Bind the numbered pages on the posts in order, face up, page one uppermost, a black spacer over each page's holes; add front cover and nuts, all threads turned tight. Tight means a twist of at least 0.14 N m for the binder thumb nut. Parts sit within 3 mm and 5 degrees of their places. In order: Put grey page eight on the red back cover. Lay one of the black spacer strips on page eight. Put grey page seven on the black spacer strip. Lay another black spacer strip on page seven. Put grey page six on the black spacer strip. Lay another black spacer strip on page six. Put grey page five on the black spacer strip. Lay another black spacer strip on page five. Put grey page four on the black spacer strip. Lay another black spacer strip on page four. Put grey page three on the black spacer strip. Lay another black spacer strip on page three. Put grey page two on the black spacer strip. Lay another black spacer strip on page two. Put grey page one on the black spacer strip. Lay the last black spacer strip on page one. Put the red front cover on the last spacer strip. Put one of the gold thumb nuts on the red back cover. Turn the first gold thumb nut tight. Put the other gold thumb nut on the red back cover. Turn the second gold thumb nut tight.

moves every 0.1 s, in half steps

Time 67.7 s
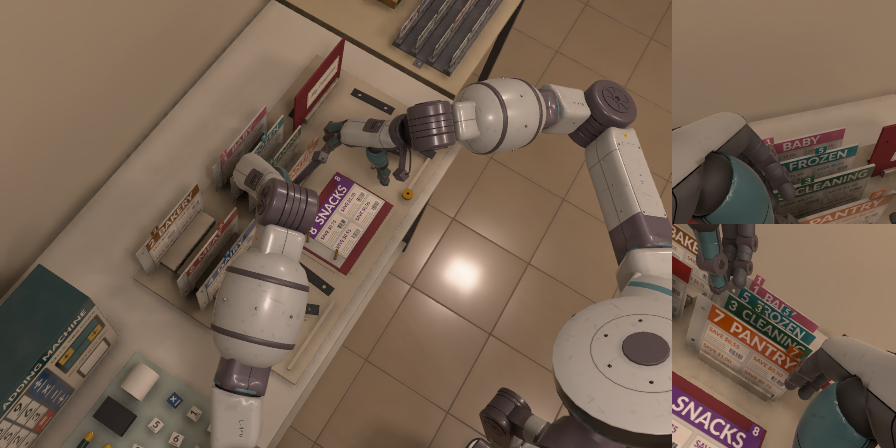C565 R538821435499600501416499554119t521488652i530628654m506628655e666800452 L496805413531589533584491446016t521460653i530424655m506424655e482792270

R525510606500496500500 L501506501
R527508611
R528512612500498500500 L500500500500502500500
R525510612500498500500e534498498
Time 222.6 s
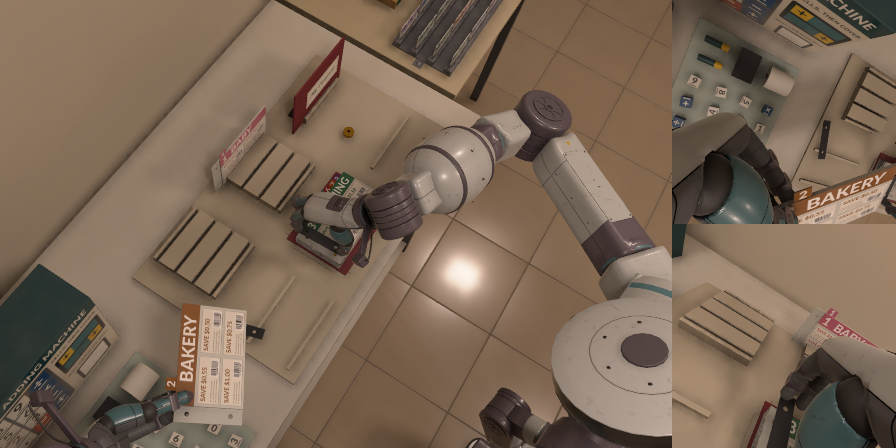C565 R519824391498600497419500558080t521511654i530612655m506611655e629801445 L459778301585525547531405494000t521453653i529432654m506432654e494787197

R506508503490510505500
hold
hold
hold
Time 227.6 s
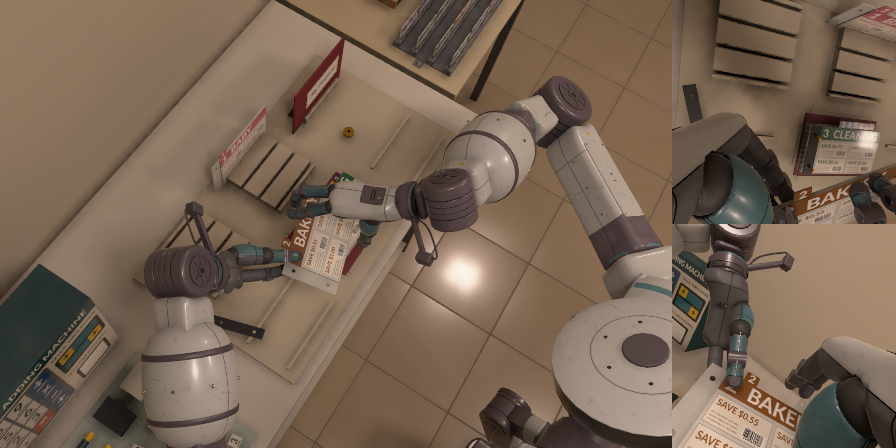C565 R520792382466594508410465527119t521486652i530629654m506631655e637793448 L502794367594525524528405486000t521453653i529432654m506432654e481794243

R484546499e511530502
R489530501500498503500
hold
L500498500
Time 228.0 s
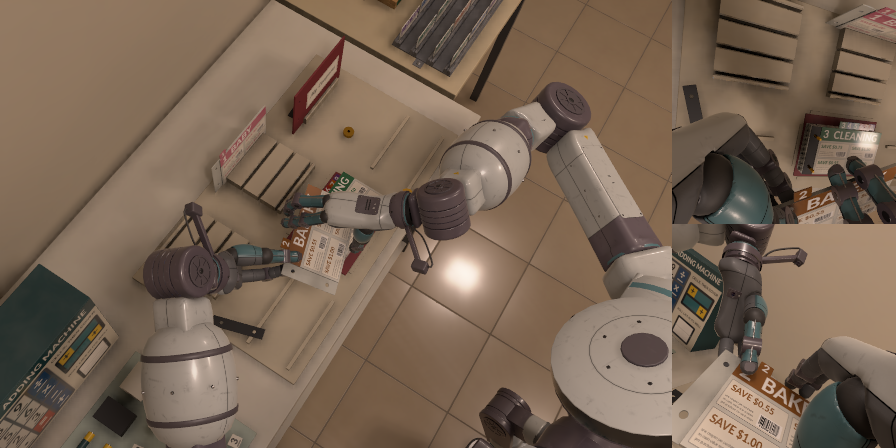C565 R518798382463592508411462524119t521486652i530629654m505631655e639798448 L502794367594524524528405486000t521453653i529432654m506432654e481795243

hold
R500500500
hold
hold
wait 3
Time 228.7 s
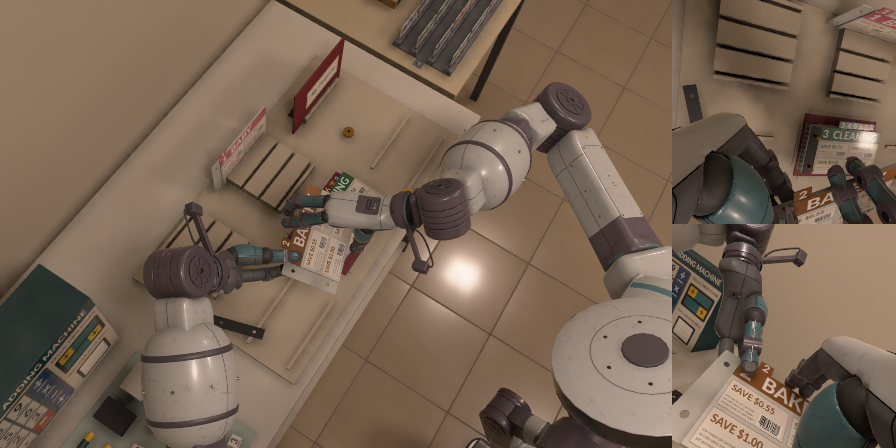C565 R518798382463592508411462524119t521486652i530629654m505631655e639798448 L502794367594524524528405486000t521453653i529432654m506432654e481794243

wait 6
R499498501t500507502i500498501m500498500
R497498500500500497500t500510502i500495501m500494500
R497498500t500509501i500492501m500491500
Rt500503500i500491500m500490500
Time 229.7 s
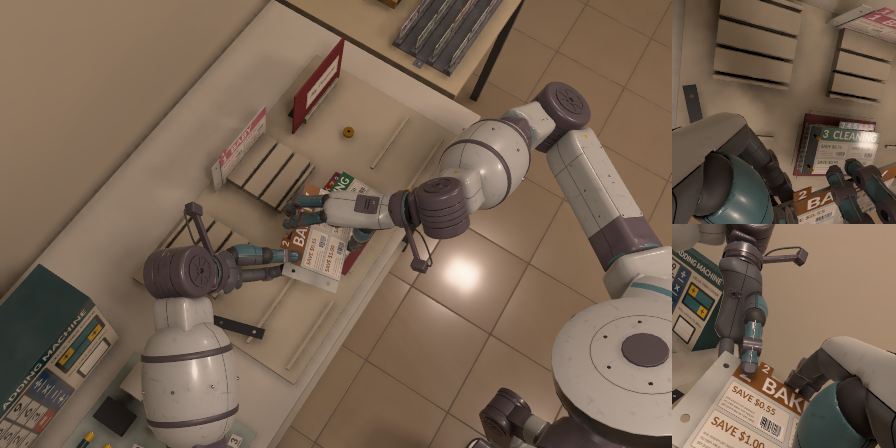C565 R517798382464593508410463524110t521494653i530624655m506625655e638797448 L502794367594524524528405486000t521453653i529432654m506432654e481794243

Ri500501500m500497500
Rt500505502i500500501m500502500
Rt500511502i500497501m500502500
Rt500514502i500492501m500499500
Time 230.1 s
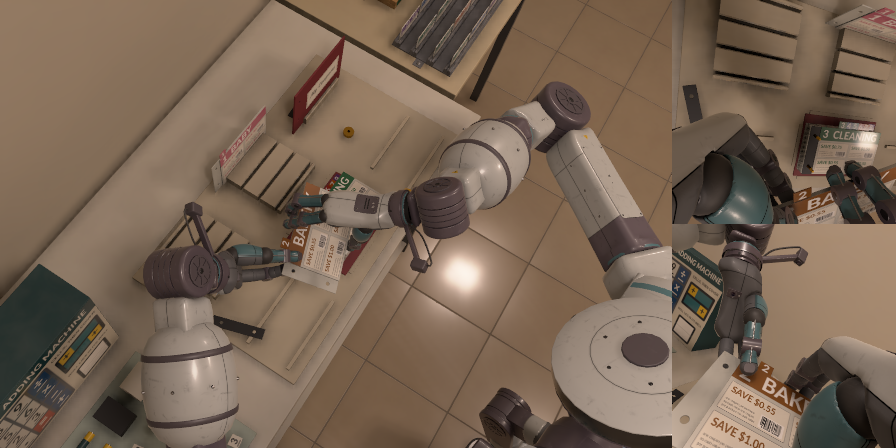C565 R517798382464593508410463524108t521495654i530623655m506623655e638797448 L502794367594524524528405486000t521453653i529432654m506432654e481794243

Rt501512501m500497500
Rm500496500
Ri499492502 Lt500493498i500505498
Lt500498499i500502499m500501499
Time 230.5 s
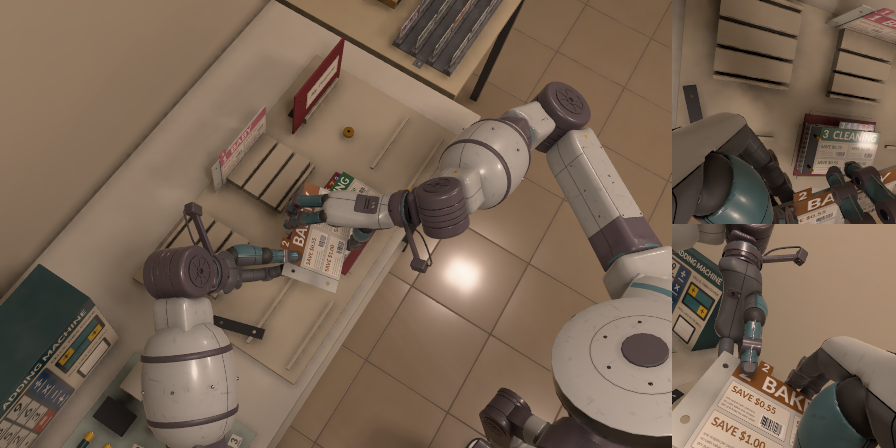C565 R517798382464593508410463524105t521497653i530623655m506622654e638797448 L502794367594524524528405486000t521453653i529432654m506432654e481794243

L500500500t500501500i500499500m500499500
hold
Li500499500m500499500
L500500500t500501500i500499500m500499500
Lt500503500i500497500m500497500
Lt500507500i500493500m500493500
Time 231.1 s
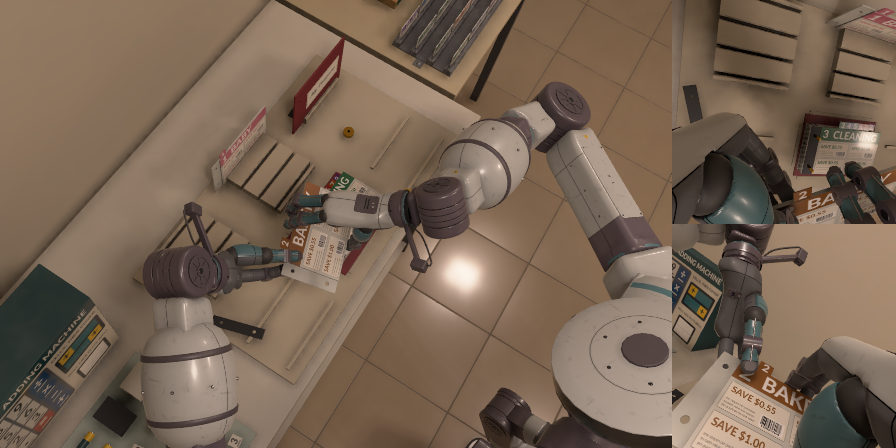C565 R517798382464593508410463524105t521497653i530623655m505622654e638797448 L502794367594524524528405486007t521456653i529429654m506429654e481795243

Lt500505500i500494500m500494500
hold
Lt501500500
L499500499t501500500
L494498497
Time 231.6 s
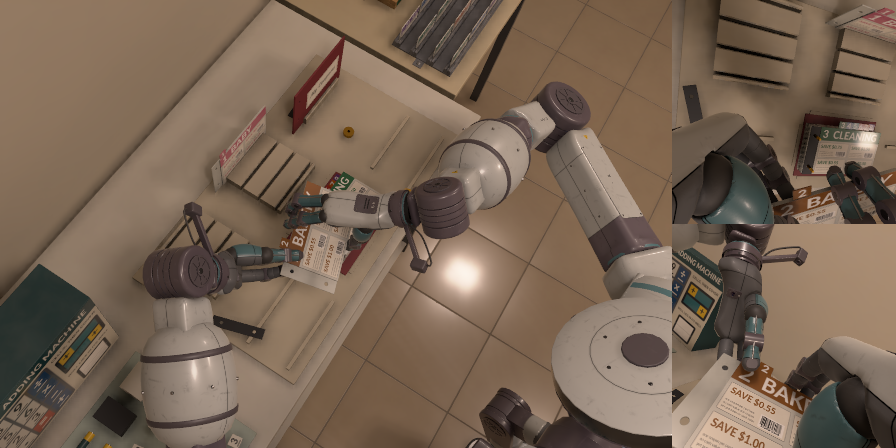C565 R517798382464593508410463524105t521497653i530623655m505621654e638797448 L502794367594524524528405486016t521460653i529424654m506424654e481795243

L473492491501500501500
L450484481502500504500
L444478460505504515500e502474474
R500502503500502500500 L452476443510506528500
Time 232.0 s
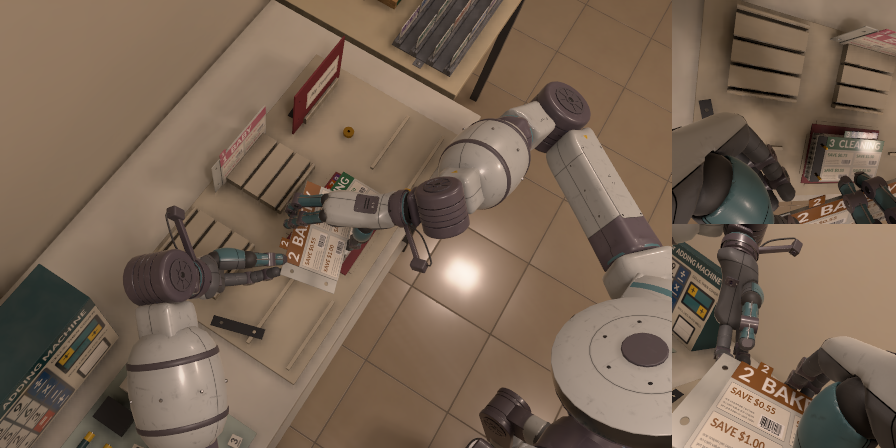C565 R517798382464593508410463524105t521497653i530623655m505621654e638797448 L493792363593528523532407484016t521460653i529424654m506424654e481792241

R509514517497508494500 L466472434513508533500
R517530535494512489500 L475476435513508536500
R523544556492518482500 L480478439513508536500
R527554568490522478500 L480478439512508535500
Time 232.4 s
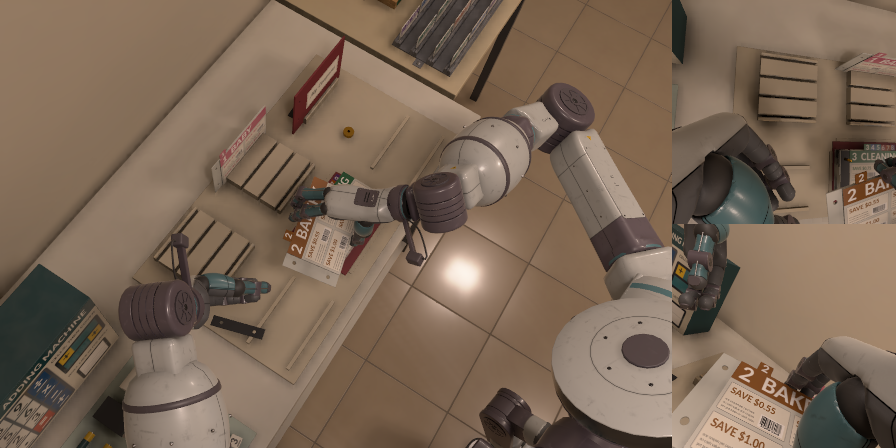C565 R521804389471596507410471533105t521497653i530623655m505621654e642799449 L486787349584549522554420473016t521460653i529424654m506424654e483788227

R529560572489526476500e536506508 L478480437512508535500
R530560571489526476500 L481478437514508535500
R529558569489524476500 L483478436514508535500
R527556565490522478500 L481480434512508535500
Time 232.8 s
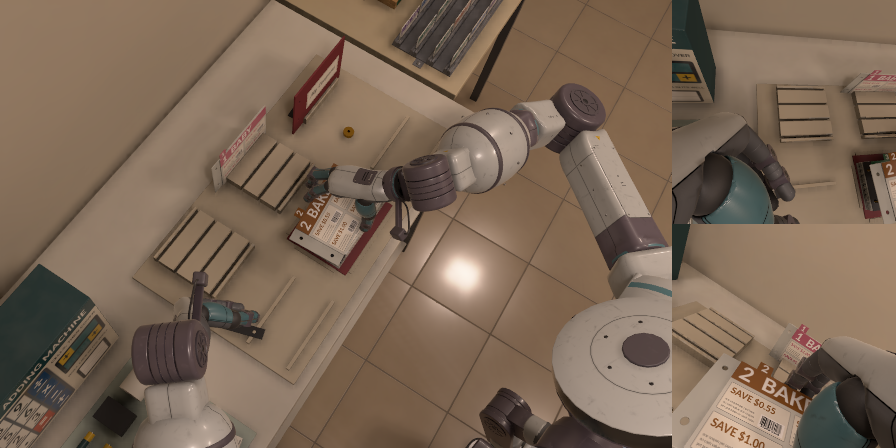C565 R527815402486599502414487549105t521497653i530623655m505621654e649801450 L482784337572565524569437463016t521460653i529424654m506424654e488786212

R521552549494516483500 L481482437512508535500
R511542526497510492500 L481482437513508533500
R503524508e507502501 L480480436513508533500
Re501496501 L481480434514508535500
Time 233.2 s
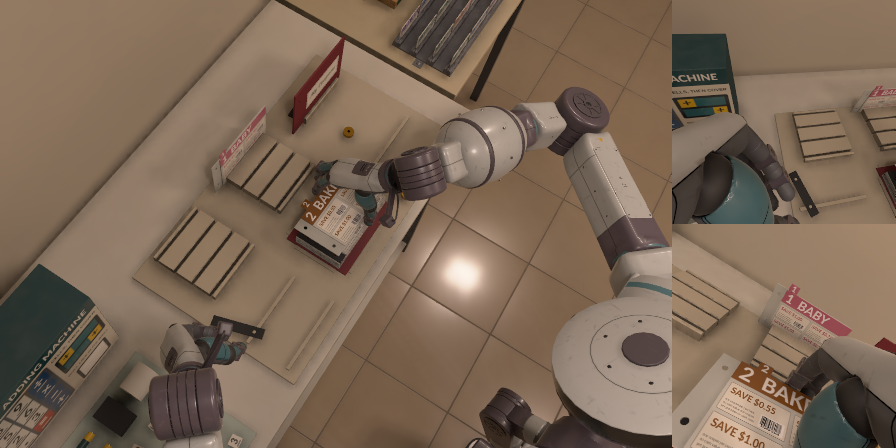C565 R531826411496600498419498558105t521497653i530623655m505621654e652804450 L477781323555579527580461454016t521460653i529424654m506424654e495785197

R500500500501500499500 L483482436514508535500e548494420
L484484440512506532500e553492418
R500498500500500500500 L488498454510506525500
L491512471506504517500
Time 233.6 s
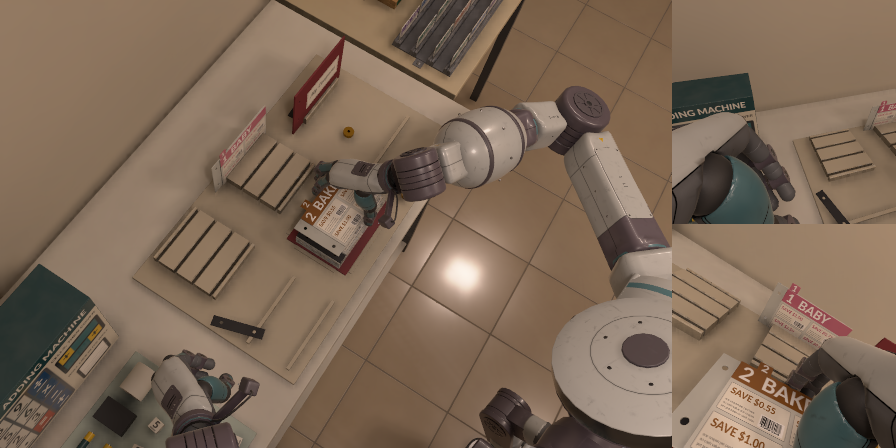C565 R531826411497600499419498558105t521497653i530623655m505621654e652803450 L472777310535588532584486447016t521460653i529424654m506424654e505784180

L495514487
hold
L500502500
hold
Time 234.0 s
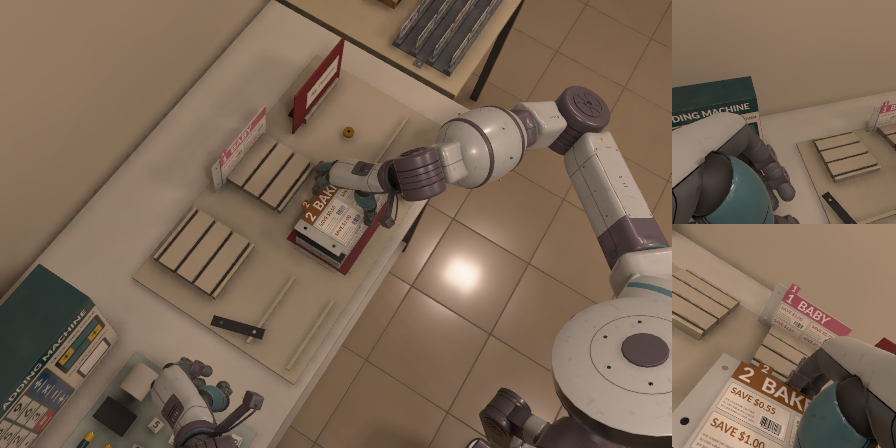C565 R531826411497600499419498558105t521497653i530623655m505621654e652803450 L471779308531589534583491446016t521460653i529424654m506424654e507784177

hold
R500500500
R503502500499500501500
R508506500493500505500
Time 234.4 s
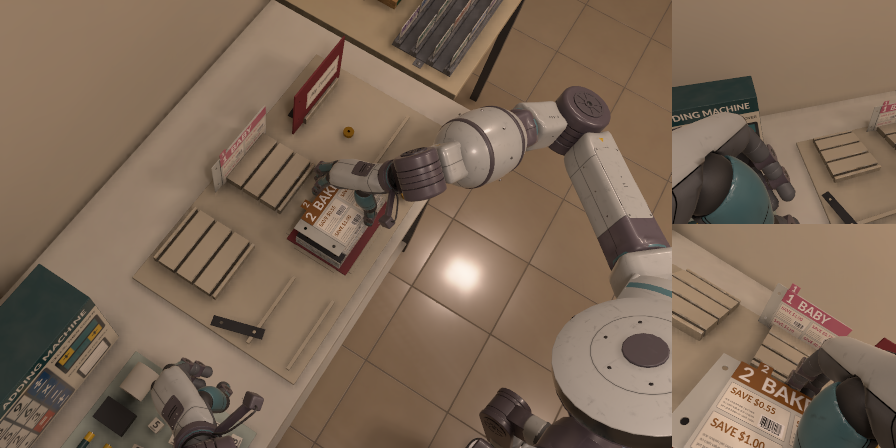C565 R531826411496600498419498558105t521497653i530623655m505621654e652803450 L471779308531589534584491446016t521460653i529424654m506424654e507784177

R511510499492500506500
R507514498
R501512499
R499512499
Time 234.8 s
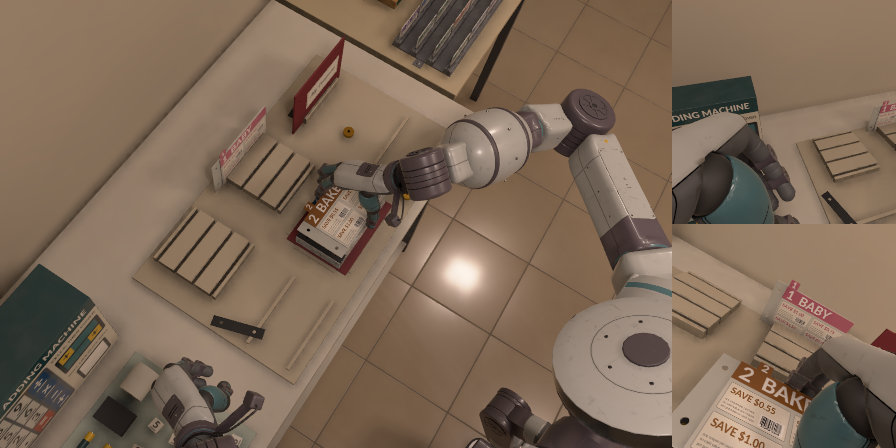C565 R533828410494600495419498558105t521497653i530623655m505621654e656806450 L472779308531589534584491446016t521460653i529424654m506424654e507784177

R499514501
R501514501
R501514501
R500514500
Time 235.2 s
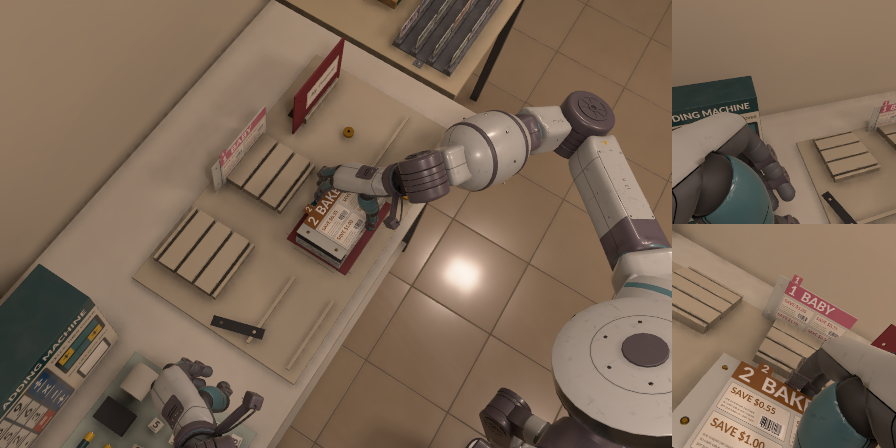C565 R533831410494600495419498558105t521497653i530623655m505621654e657808450 L471779308531589534584491446016t521460653i529424654m506424654e507784177

R499512501
hold
R500502500
R501502496
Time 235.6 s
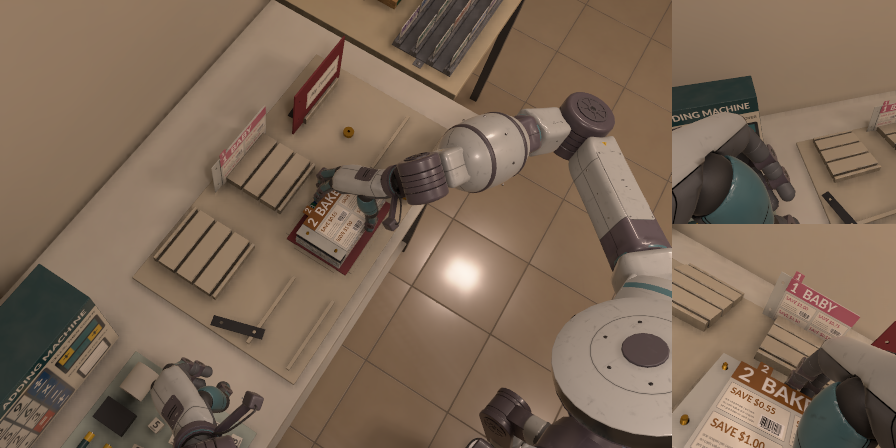C565 R533833410494600495419498558105t521497653i530623655m505621654e657808450 L471779308531589534584491446016t521460653i529424654m506424654e507784177

R501504496501500499500
R499506499506500497500
R499506501506500497500
R499504501503500497500
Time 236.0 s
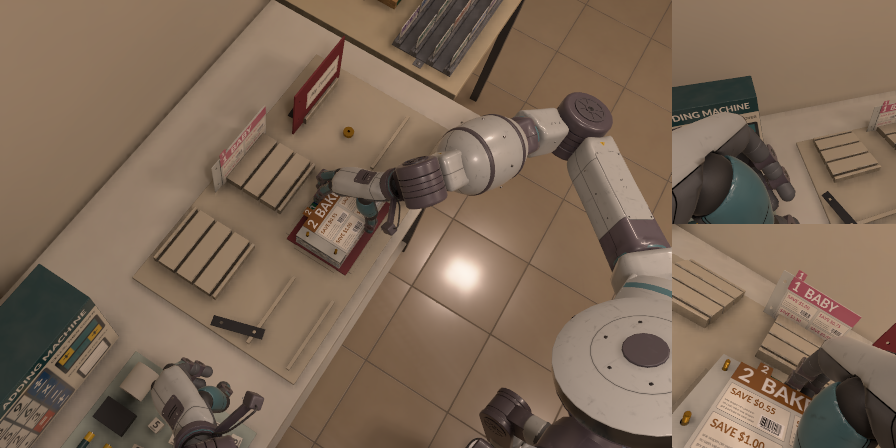C565 R533834410495600497419497558105t521497653i530623655m505621654e655808450 L471779308531589534584491446016t521460653i529424654m506424654e507784177

hold
hold
Rt500505501i500496501m500499500
R500500500t499500500i500499500m500499500
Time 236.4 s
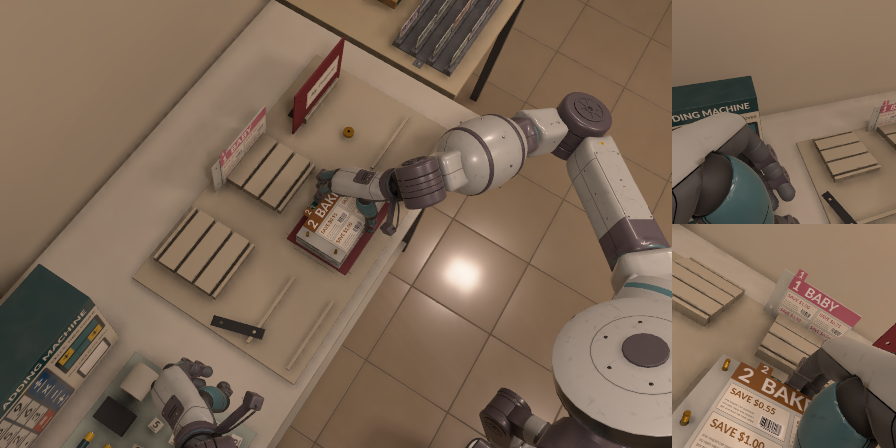C565 R533834410496600498419498558106t521496653i530623655m506622654e655808450 L471779308531589534584491446016t521460653i529424654m506424654e507784177

Rt500499500i500501500m500501500
R500498500
Rt501500500i500501500m500502500
R500492500t500499500i500501500
R496472496t500495500i500503499m500505500
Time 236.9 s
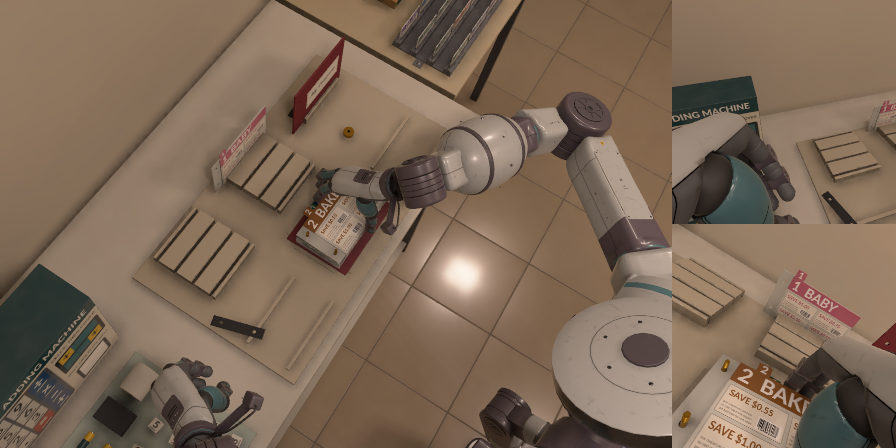C565 R533833410496600498419498558111t521494653i530626655m505624654e655808450 L471779308531589534584491446016t521460653i529424654m506424654e507784177

R488452486500498500500t500493499i500504499m500505500e473472500
R465460461500494497500t500495499e443474494
R444480436500490497500i500501500e414486484
R428494421500488497500i500499501e400494477
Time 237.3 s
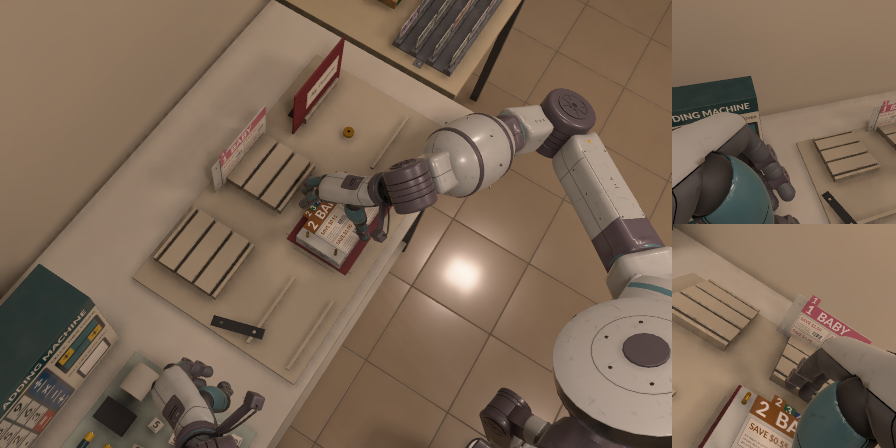C565 R524826400497600497416499554119t521488652i530629654m505628654e644804449 L471779308531589534584491446016t521460653i529424654m506424654e507784177

R427496420500488497500e401494472
R428496419500488497500e401494467
R431498418500488497500e402494462
R429496420500488497500e406494458
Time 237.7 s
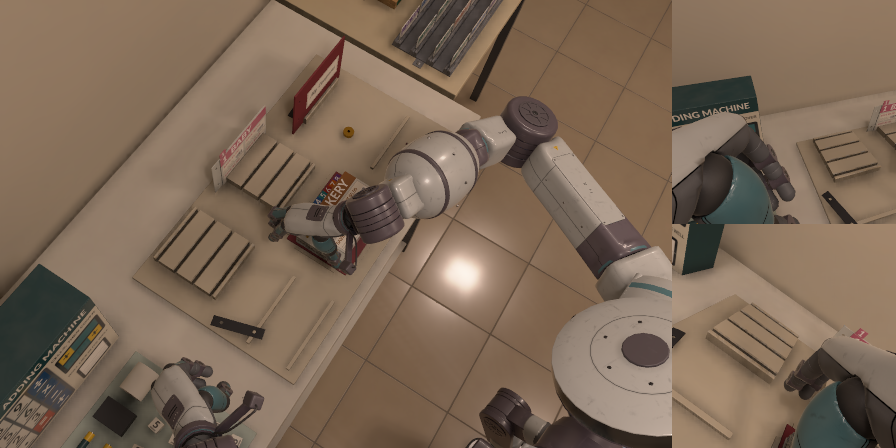C565 R510825385500600497412502547119t521488652i530627655m505628654e622802442 L471779308531589534584491446016t521460653i529424654m506424654e507784178

R428496421500488497500e413496456
R428498421499488499500e414492452
R429500420499488499500e417492449
R429496420499488499500e418490445
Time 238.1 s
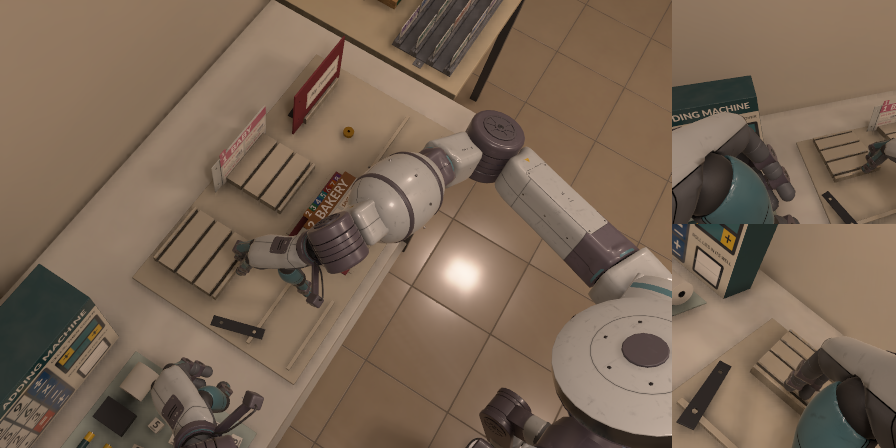C565 R493825366504600496408505538119t521487652i530627655m505628654e603800431 L471779308531589534584491446016t521460653i529424654m506424654e507784177

R429496420500490497500e421488442
R431498421500490497500e426492439
R434500427500490500500e435492441
R452512449499492501500
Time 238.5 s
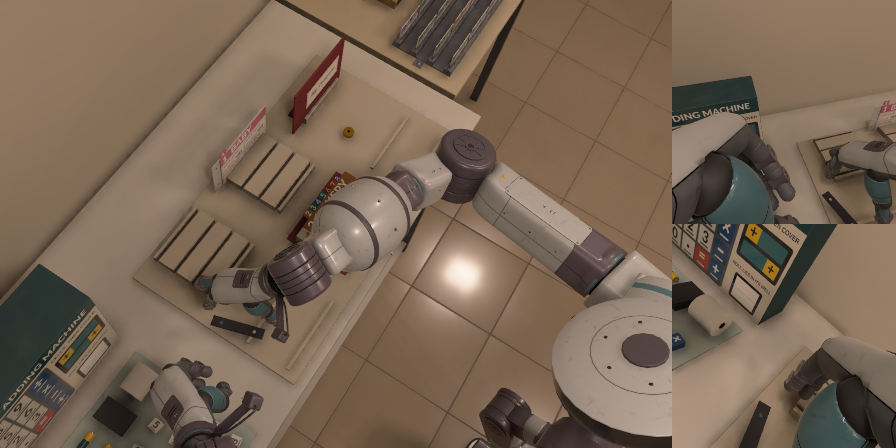C565 R479824350506600497405507531119t521487652i530627655m505629654e586798418 L471779308531589534584491446016t521460653i529424654m506424654e507784177

R473524470499494501500
R490518491
hold
R501502501
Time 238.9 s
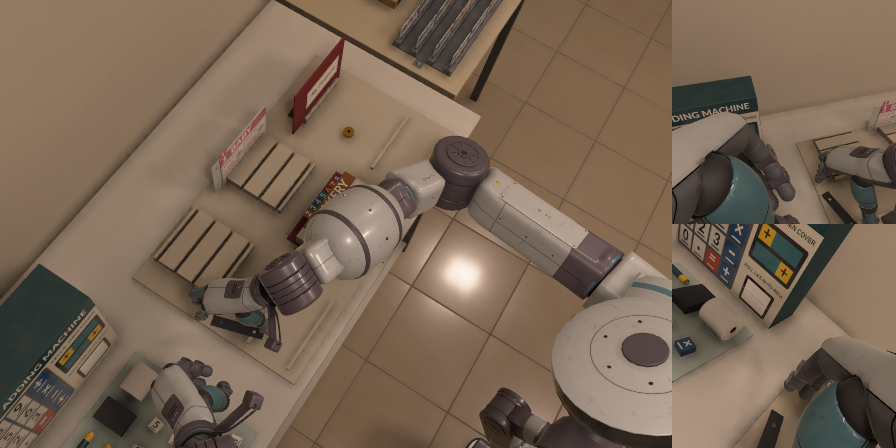C565 R476827348506600496405507529119t521487652i530627655m505629654e583800415 L471779308531589534583491446016t521460653i529424654m506424654e507784177

hold
hold
R500500500
Rt500507501i500498500m500496500
Rt500509501i500495500m500493500
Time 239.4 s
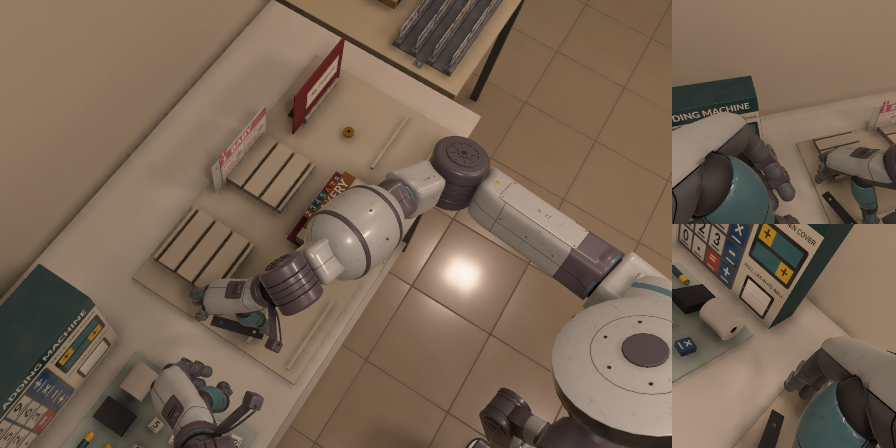C565 R476828348506600496405507529117t521489652i530625655m505628654e584800415 L471779308531589534584491446016t521460653i529424654m506424654e507784177

Ri500493500m500495500
Rt500505500m500495500
Rt500501500i500505498m500499500
Rt500506501i500505500m500496501
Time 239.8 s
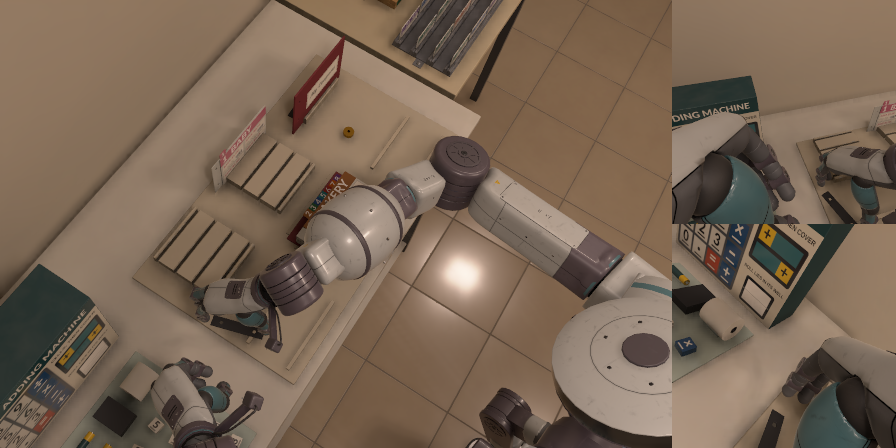C565 R476828348506600496405507529102t521498653i530619655m506621654e584800415 L471779308531589534584491446016t521460653i529424654m506424654e507784177

Rt500501500i500500499m500497500
Rt500502500i500498500m500499500
Rt500505501i500497500m500499500
Rt500498500i500502499
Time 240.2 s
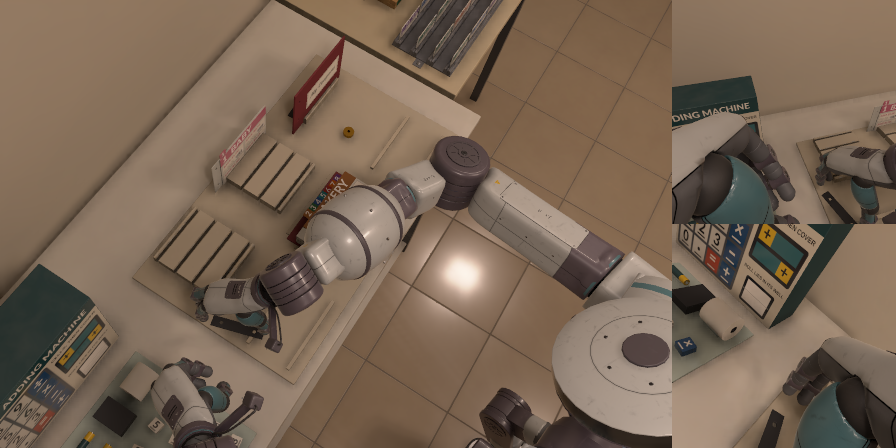C565 R476828348506600496405507529098t521501654i530620655m506619655e584800415 L471779308531589534584491446016t521460653i529424654m506424654e507784177

R499508501i500498500
R500524503500502500500t500500499i500501500
R500534503t500507501i500498501m500498500
R500536500t500511501i500495501m500496500
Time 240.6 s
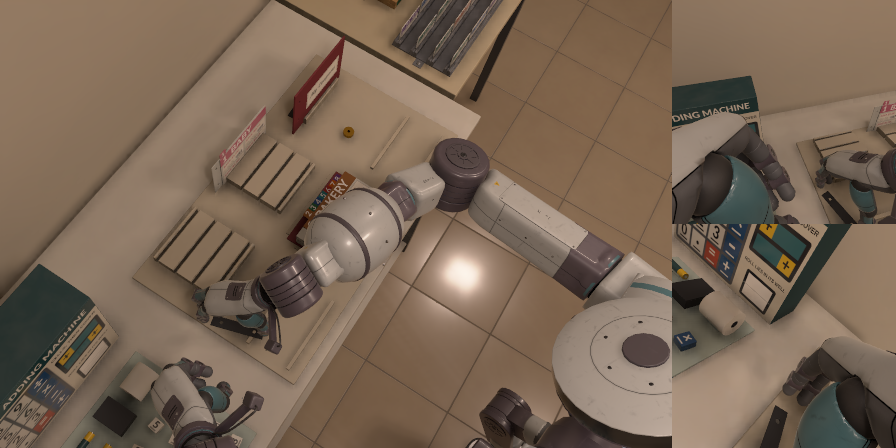C565 R476832348506600496405507530096t521502654i530620655m506618655e584802415 L471779308531589534584491446016t521460653i529424654m506424654e507784177

R500532500t500496500i500498500m500500499
R500526500i500500499m500502500
R500520500t500492499
R500514500e501500501
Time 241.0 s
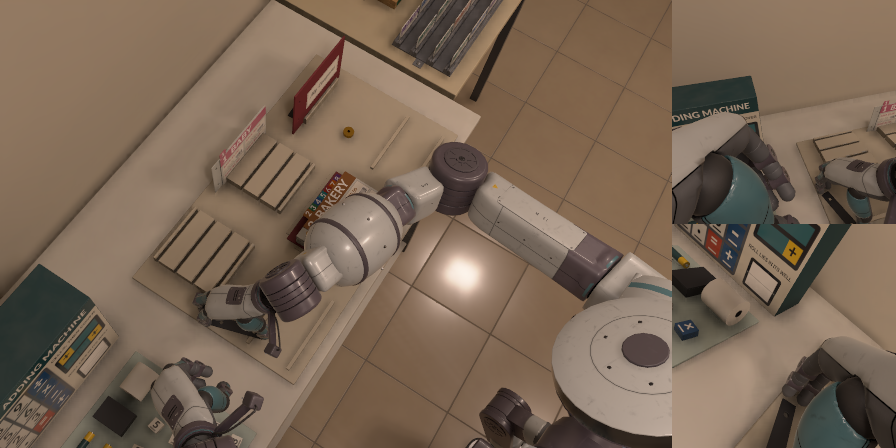C565 R476838348506600496405507530098t521499654i530617655m506618655e585806415 L471779308531589534584491446016t521460653i529424654m506424654e507784177

R500510500
R500508500
hold
hold
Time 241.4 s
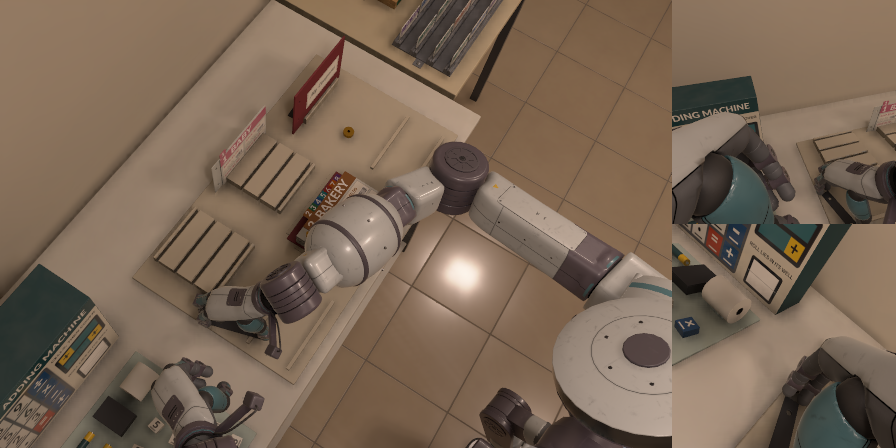C565 R476839348505600496405506530100t521498653i530618655m506618654e585806415 L471779308531589534584491446016t521460653i529424654m506424654e507784177

hold
R500504500t500503500i500501500m500497500
R500502500t500507500m500493500
Rt500510500m500490500
Rt500512500m500501500
Rt500503500i500498500m500499500
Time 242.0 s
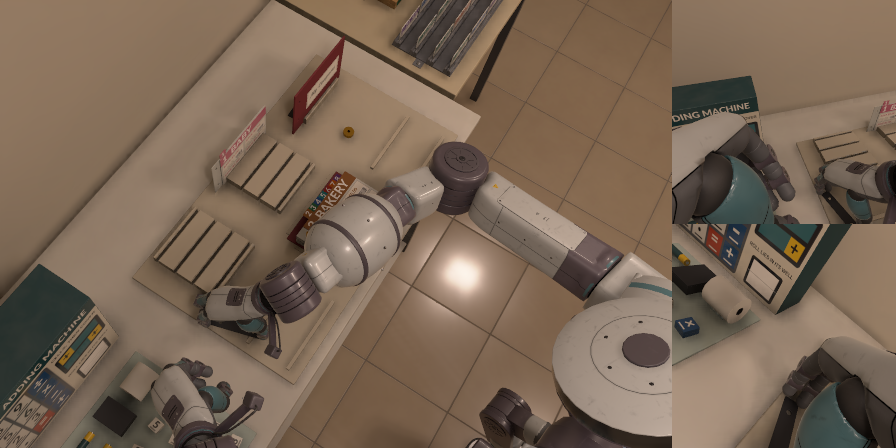C565 R476839348506600496405507530091t521505653i530619655m505614654e585806415 L471779308531589534584491446016t521460653i529424654m506424654e507784177

Rt501504501i500495501m500498500
Rt501510501i500490501m500493500
hold
Ri500494500
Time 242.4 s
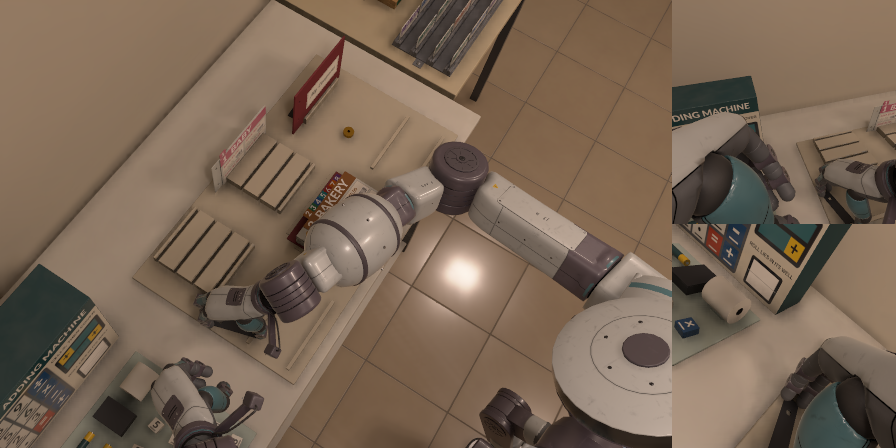C565 R476839348506600496405507530083t521508654i530610656m505614655e585806415 L471779308531589534584491446016t521460653i529424654m506424654e507784177

hold
hold
R500500500
R501494501
R501478501
